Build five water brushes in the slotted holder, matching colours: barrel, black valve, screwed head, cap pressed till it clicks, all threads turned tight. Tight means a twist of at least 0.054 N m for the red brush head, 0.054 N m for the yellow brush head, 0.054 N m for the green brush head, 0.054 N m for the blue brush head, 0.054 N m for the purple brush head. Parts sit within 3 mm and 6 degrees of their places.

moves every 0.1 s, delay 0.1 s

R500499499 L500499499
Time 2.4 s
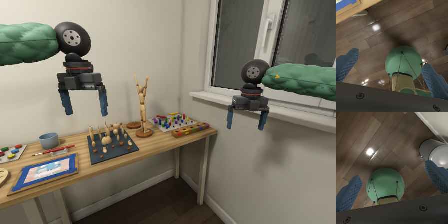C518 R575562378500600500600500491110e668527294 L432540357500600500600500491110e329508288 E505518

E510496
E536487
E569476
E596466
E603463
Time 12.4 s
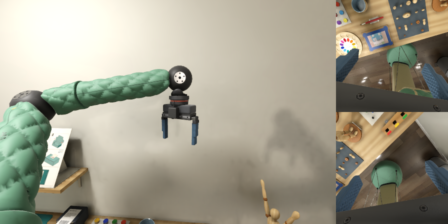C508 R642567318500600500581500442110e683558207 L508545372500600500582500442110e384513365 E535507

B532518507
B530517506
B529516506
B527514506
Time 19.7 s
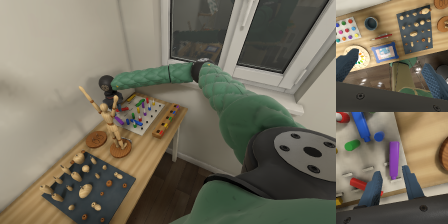C544 R417663410501600500445500417036e540583397 L362529281500600500580500560110e331497160 E463543

R496518503500514500500
R498507502500507500500
R500501500
hold
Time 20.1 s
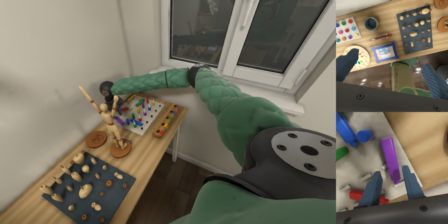C544 R415670411500600500432500427036e538586396 L362529281500600500580500560110e331497160 E463543

hold
R501498498
R500498498
hold
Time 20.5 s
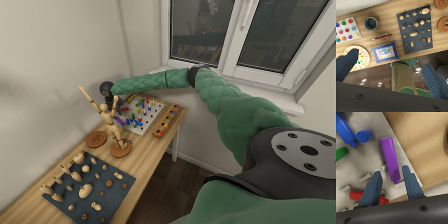C544 R415670411500600500432500427036e538586396 L362529281500600500580500560110e331497160 E463543

hold
hold
R501502499
R501506500
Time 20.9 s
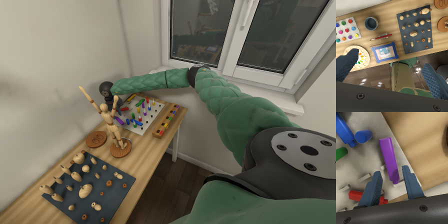C544 R415670411500600500432500427036e538586396 L362529281500600500580500560110e331497160 E463543

R501513500
R501517500
R501516499
R501509500
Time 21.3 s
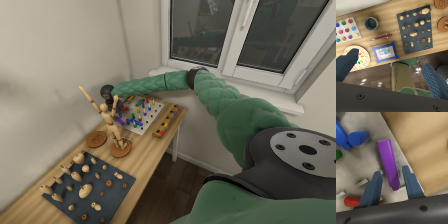C544 R415676411500600500432500427036e537589395 L362529281500600500580500560110e331497160 E463543

R502505500
R502503500
hold
hold
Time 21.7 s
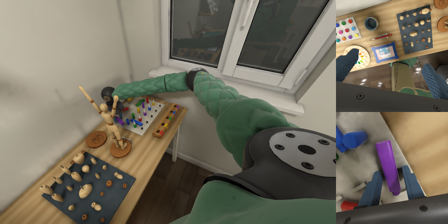C544 R415678411500600500432500427036e536590395 L362529281500600500580500560110e331497160 E463543

R501499500500500500483
hold
hold
hold
hold
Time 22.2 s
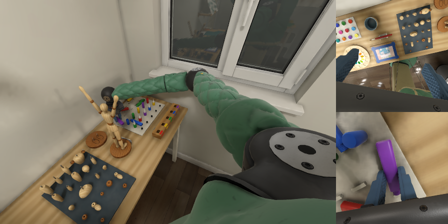C544 R415678411500600500432500427022e536590395 L362529281500600500580500560110e331497160 E463543

hold
R501492499500500501496
R502484498
R508472494500498505500
R515465487500495511500
R525460478501491520500
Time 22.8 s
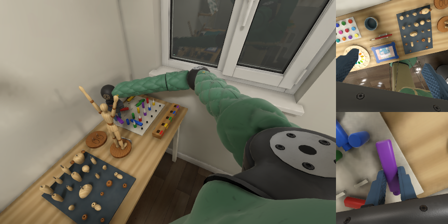C544 R417671409496600500433497425021e546587396 L362529281500600500580500560110e331497160 E463543

R533462472502488526500
R540466475503486529500
R544473481504486530500
R548480489506486530500
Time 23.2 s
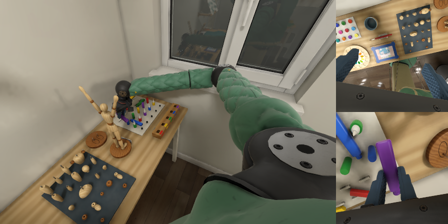C544 R429657400461592500451480415021e581585392 L362528281500600500580500560110e330497160 E463543

R550485495507487530500e584494470
R551488499508489530500
R550489500508490529500
R539492501507493522500
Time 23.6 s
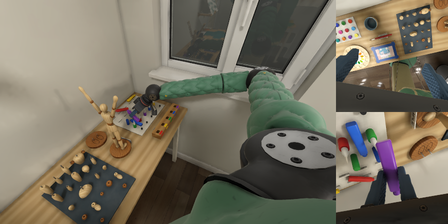C544 R449651398427569499477474406021e614582379 L362529281500600500580500560110e330497160 E463543

R527494502506496515500
R518496501504498510500
R516497501504498509500
R517497501504498509500
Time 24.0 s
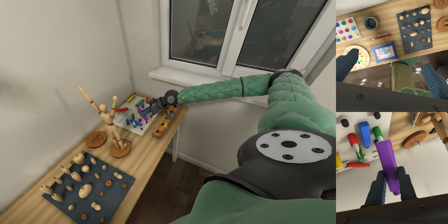C544 R460649399415552499487477403021e624580372 L361529281500600500580500560110e329497161 E463543

R517497500504498509500
R518497501504498509500e514511486
R517498502504498508500
R516499504503499508500
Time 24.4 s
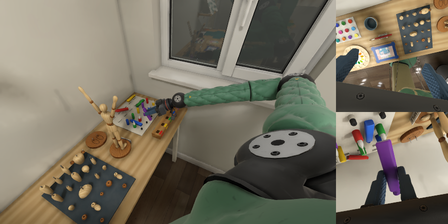C544 R467649400409541499492482402021e632583365 L361529281500600500580500560110e329497161 E463543

R516501504503499507500e509518486
R515500505503499507500e509515487
R516500505504499507500e507514488
R516501504504499508500e507514488
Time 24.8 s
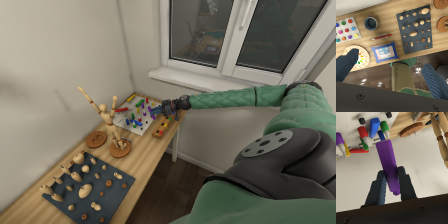C544 R473649402405532499496485401021e637588359 L361529281500600500580500560110e329497161 E463543

R516500504504499508500e506513489
R519501507504499509500e506513489
R524504510505499510500
R526505511505499511500
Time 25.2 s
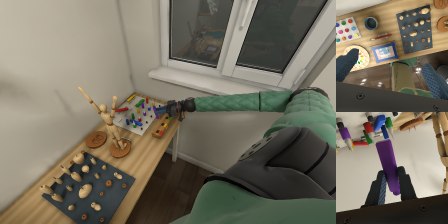C544 R481650405402521499499490401021e641592354 L361529281500600500580500560110e329497161 E463543

R527506512505499511500
R532506522506503511500
R538507535506509511500
R538506549504516508500
